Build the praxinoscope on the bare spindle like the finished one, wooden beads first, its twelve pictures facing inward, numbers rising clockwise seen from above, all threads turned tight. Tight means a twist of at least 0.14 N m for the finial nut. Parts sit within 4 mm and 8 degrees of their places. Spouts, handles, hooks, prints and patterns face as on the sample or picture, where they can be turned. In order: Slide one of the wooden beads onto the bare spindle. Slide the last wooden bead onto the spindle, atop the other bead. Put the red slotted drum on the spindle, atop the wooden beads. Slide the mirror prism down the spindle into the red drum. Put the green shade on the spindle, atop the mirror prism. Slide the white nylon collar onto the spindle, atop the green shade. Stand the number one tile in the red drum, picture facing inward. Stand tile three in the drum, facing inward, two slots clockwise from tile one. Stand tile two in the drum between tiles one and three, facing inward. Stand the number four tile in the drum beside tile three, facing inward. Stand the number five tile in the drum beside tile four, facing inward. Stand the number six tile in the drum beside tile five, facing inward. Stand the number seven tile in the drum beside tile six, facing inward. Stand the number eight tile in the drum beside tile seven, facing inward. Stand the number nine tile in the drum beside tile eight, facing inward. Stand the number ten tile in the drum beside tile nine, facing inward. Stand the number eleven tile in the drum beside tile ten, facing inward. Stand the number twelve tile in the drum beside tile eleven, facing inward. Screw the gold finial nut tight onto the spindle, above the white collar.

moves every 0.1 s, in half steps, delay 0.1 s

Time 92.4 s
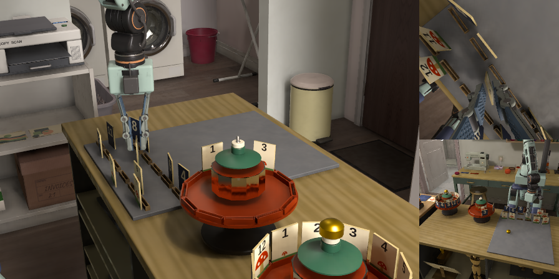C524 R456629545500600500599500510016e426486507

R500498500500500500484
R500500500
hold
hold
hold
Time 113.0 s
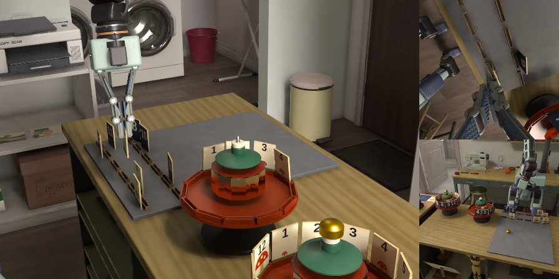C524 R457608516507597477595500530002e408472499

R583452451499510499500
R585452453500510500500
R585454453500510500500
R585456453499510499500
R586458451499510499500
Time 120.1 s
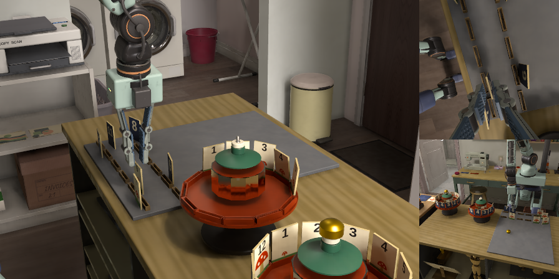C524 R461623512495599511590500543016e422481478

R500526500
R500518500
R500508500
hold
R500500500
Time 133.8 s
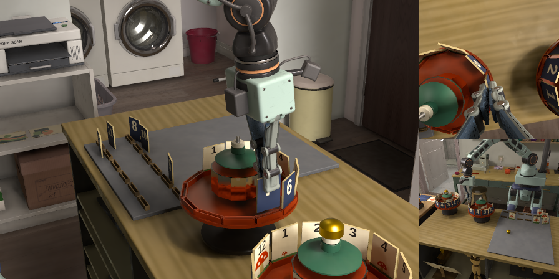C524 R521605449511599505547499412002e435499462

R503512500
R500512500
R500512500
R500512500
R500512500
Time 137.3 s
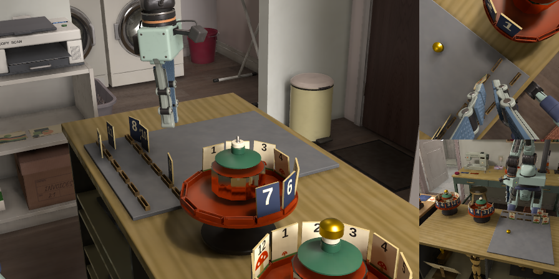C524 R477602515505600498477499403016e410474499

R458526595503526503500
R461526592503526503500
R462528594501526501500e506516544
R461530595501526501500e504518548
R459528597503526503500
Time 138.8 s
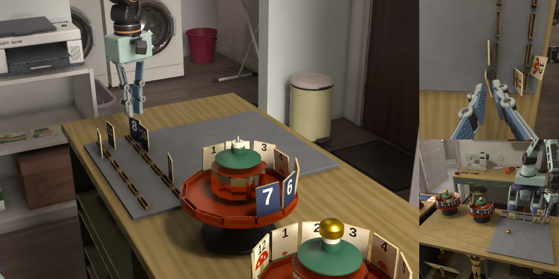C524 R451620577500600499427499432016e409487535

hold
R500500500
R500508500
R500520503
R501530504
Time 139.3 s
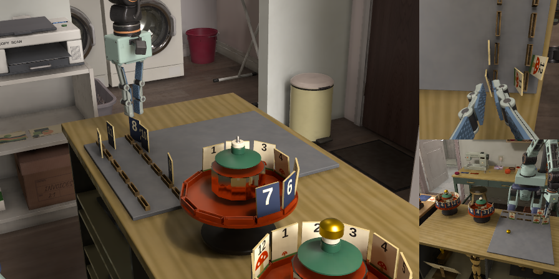C524 R451621577500600500427500432016e409487535

R500532503
R500528500
R500522500
R500514500
hold
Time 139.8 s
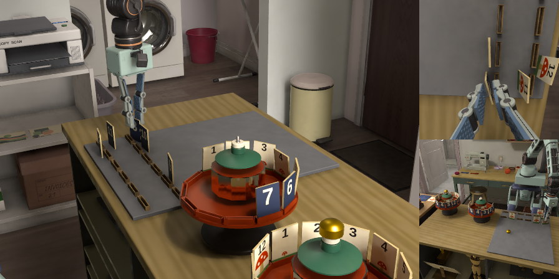C524 R451628578500600500427500432016e411491538

hold
R500500500500500500484
hold
R500502500
hold
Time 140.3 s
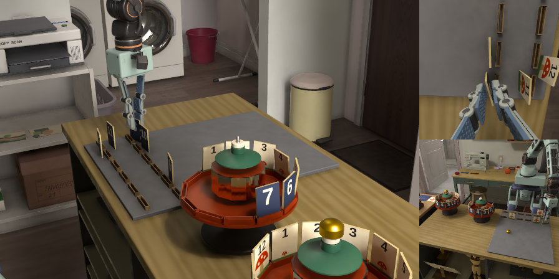C524 R451629578500600500427500432009e412491538

hold
hold
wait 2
R500482500
R501462499
R503436492
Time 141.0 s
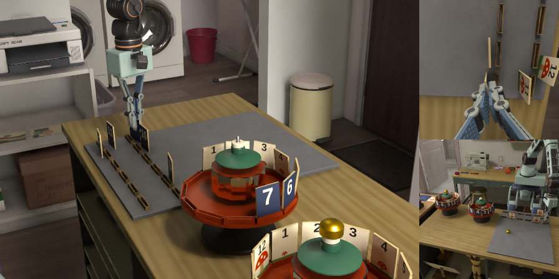C524 R451628578500600500427500432002e411490538

R506420478
R515418455500494500500
R524428433499488501500
R527438419499486501500
R528442416499486501500
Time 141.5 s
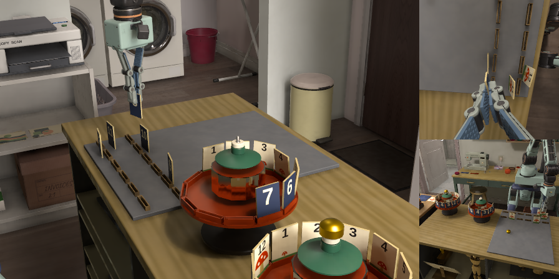C524 R454608569501600500430501428002e405479525

R529442414499484501500
R530442413499484501500
R529444414500484500500
R529444414500484500500
R529446414499484501500
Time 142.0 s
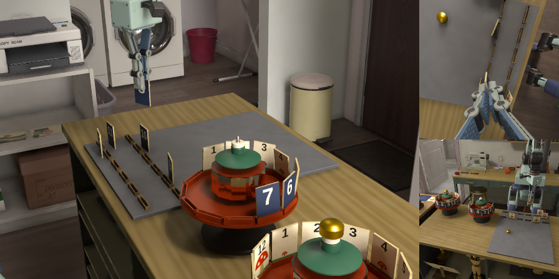C524 R462592545500600501441501419002e400471509

R530446413497484500500
R532450412499484499500
R535458409500484500500
R540472406499484501500
R545484405497484500500
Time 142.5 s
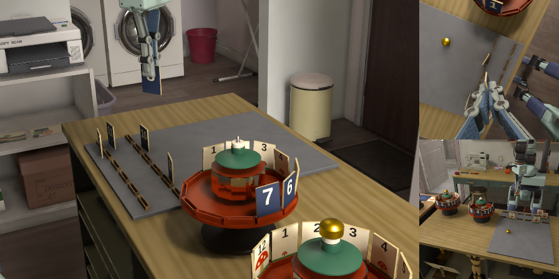C524 R470579521500600500454501411002e396467499

R548500405499484499500
R550510405500484500500
R550518405500484500500
R552520406499484499500
R550520408499484499500e546522467
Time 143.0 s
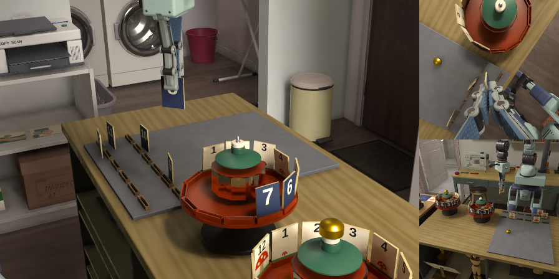C524 R483579495500600500468500405002e404470494

R550520408499484499500
R550520405500484497500
R550520408500484497500
R550520408499484499500
R550524408499484499500
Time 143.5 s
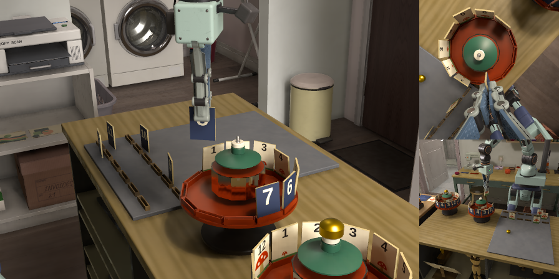C524 R497584469500600500483500401002e418478484

R547538416499486499500
R540552426500488497500
R528564448500492497500
R518568469499496499500
R510558488
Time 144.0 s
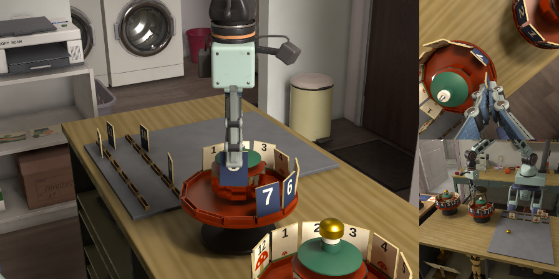C524 R508596448500600500495500400002e431491473

R504540496
R500520500
hold
R499500501
hold
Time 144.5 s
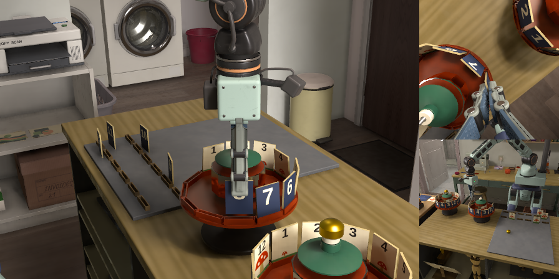C524 R509605446501600499496499400002e435495472

hold
R500504500500498500500
R501508501
R501510501
R500512500
R500512500
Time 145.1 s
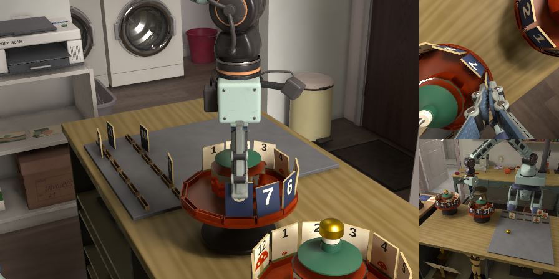C524 R509606446501600499497499400002e435496472

R500512500
R500512500
R500510500
R500506500
hold
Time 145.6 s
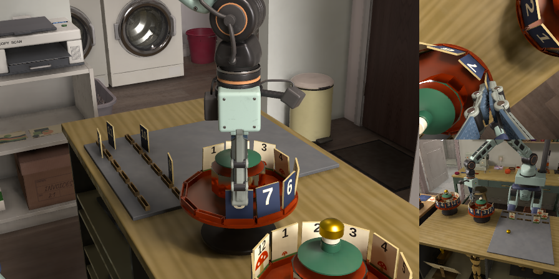C524 R509610446501600499497499400002e436497471

hold
R500500500500500500510
hold
hold
hold
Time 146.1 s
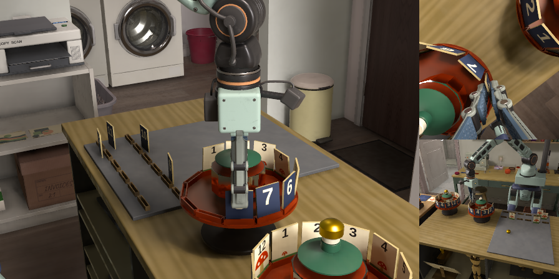C524 R509610446501600499497499400015e436497471

R494494500
R486482500
R470464501500502500500
R455448502501508501500
R445442511501518501500
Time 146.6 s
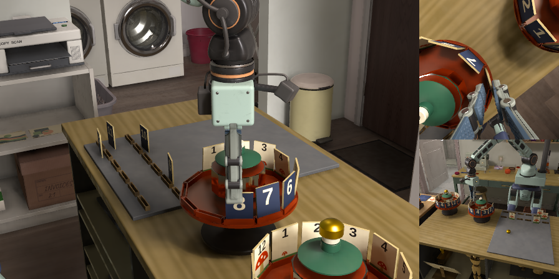C524 R506606446501600499496499400016e433493472

R438450528500528500500
R441470548499534501500
R449494562500536503500
R459514573500536503500
R463522577501536501500
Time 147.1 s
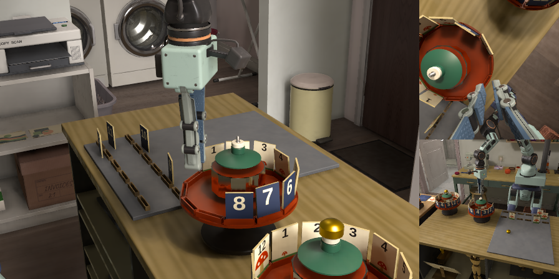C524 R491596456501600499471500404016e420479480

R466524580501536501500
R467524576500536503500
R471526577499536501500
R473528579500536500500
R475530581500536500500
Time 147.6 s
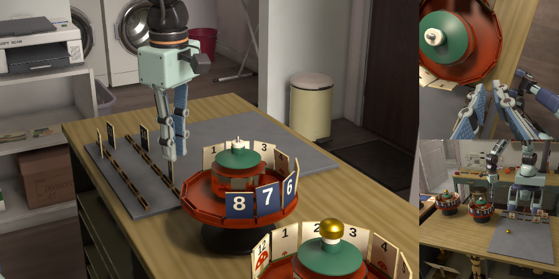C524 R482602477500600499440499420016e416476491

R481530579501536501500
R485532580501536501500
R490532579500536500500
R492534582500536500500
R497534581500536500500
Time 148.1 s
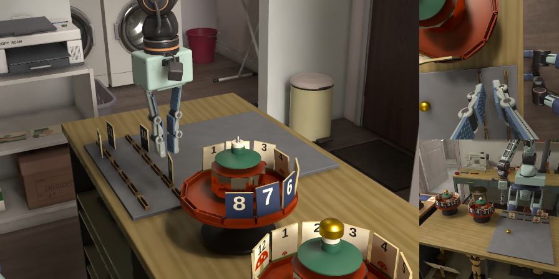C524 R477611499500600499417500444016e416478503

R501532574501534499500
R500528566501530499500
R500522552500522500500
R501516535500514500500
R500510520501510499500
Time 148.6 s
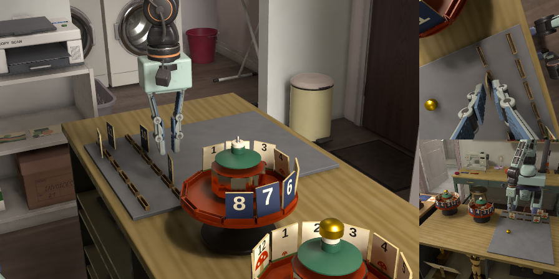C524 R477619518500600499404500470016e419483515

hold
hold
hold
hold
R500512500
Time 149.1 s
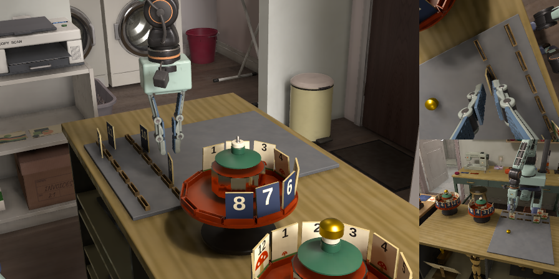C524 R477620521500600500403500475016e419484517

R501526499
R503534500
R500532500
R500524500
R500518500
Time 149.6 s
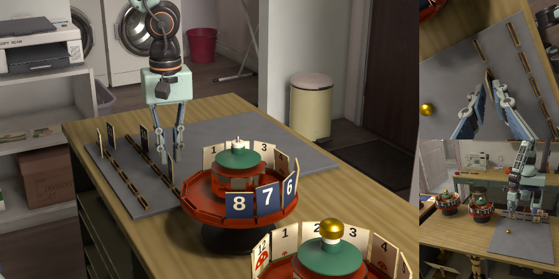C524 R477627521500600500403500475016e423487517

R500510500
hold
hold
R500500500500500500484
hold
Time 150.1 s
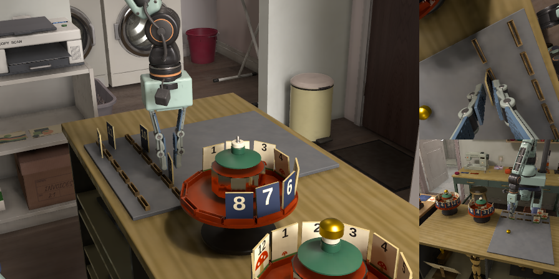C524 R477629521500600500403500475016e424489518

hold
hold
hold
hold
R500486500
R500468497
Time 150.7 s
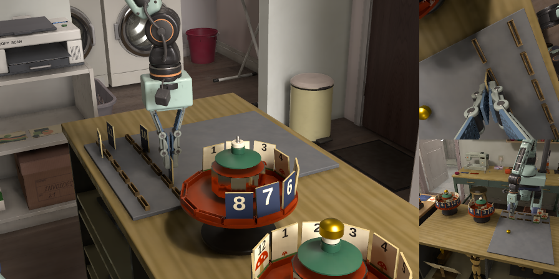C524 R477629521500600500403500475002e424489518

R500448480
R501434460501498501500
R503430442500488503500
R504430432499476501500
R505430427500470500500
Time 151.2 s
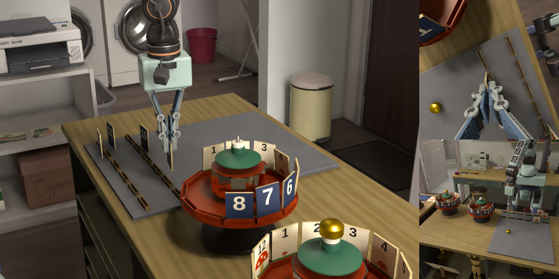C524 R477615513500600500404500471002e417481511

R506432422500466500500
R512442417499466501500
R519454413499466501500
R525474410500468500500
R532490406499468499500
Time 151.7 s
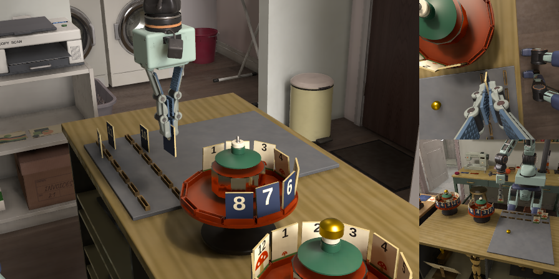C524 R480598491500600500418500443002e411474499

R536508408499466499500
R542520410500466500500
R543526412500468500500
R543526415499470499500
R536522424499478499500
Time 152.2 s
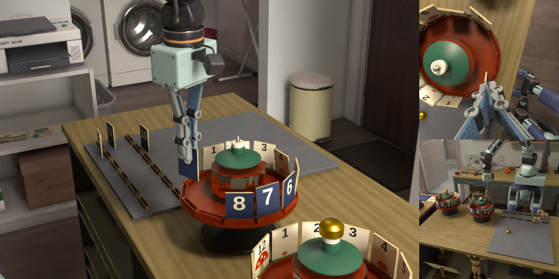C524 R490600466500600500439500421002e421480487

R530518436500490497500
R521514455
R515508469499500499500
R509504486
hold
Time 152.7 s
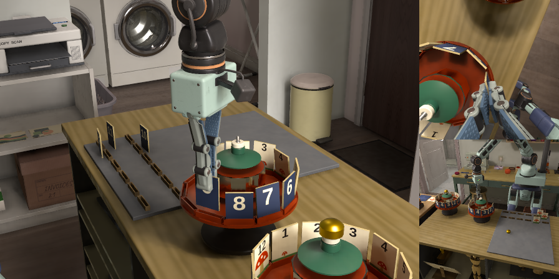C524 R497605450500600500447500415002e429487479

hold
hold
R499502501
R500508500
R500510500
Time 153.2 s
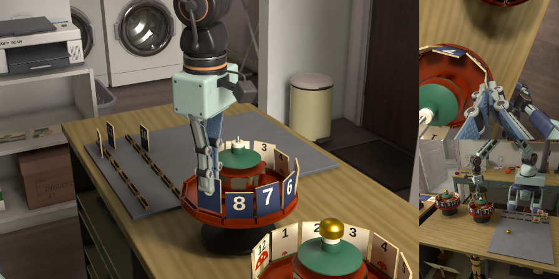C524 R497605450501600500447500415002e429487479

R500512500
R500512500
R500512500
R500510500
R500510500
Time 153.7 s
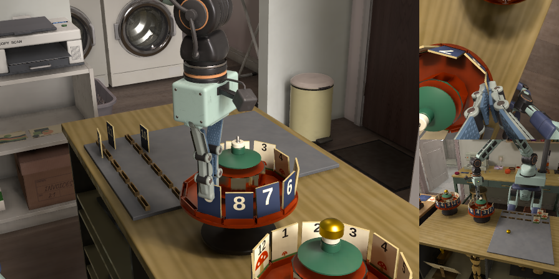C524 R497608450501600500447500415002e430489479

hold
hold
hold
R500500500500500500510
hold
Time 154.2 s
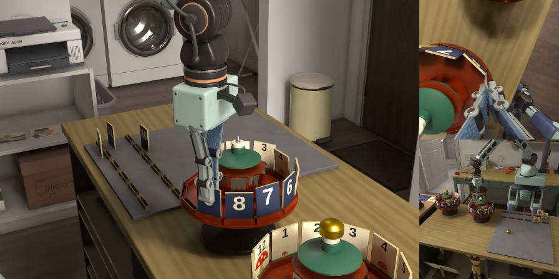C524 R497610450501600500447500415002e431489478

hold
hold
R496494504
R487482510
R473462518
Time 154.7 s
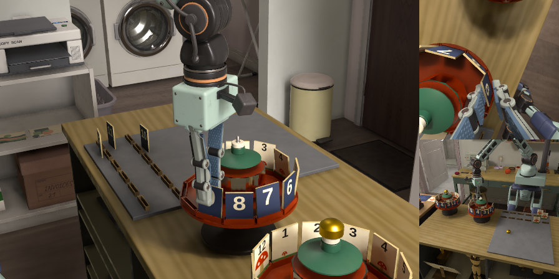C524 R497609450500600500447500415016e430489479

R458442526500502500500
R449440543500506500500
R446450565500510500500
R451474585500512503500
R462500594500512503500
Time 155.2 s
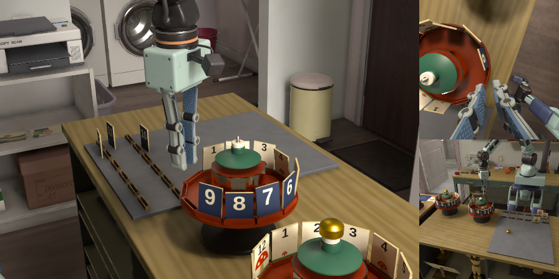C524 R486596460502600500444501417016e416477485

R469518598500514503500
R472524601501514501500
R475526601501512501500
R475528601500512500500
R474526600500514500500
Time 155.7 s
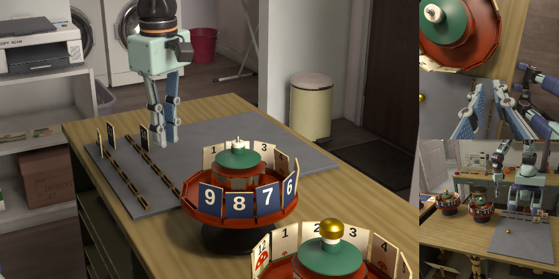C524 R477600487501600499434500425016e410473496

R474526600501514501500
R475526598501512501500
R474528600501512501500
R475526601500512500500
R475526601500512500500
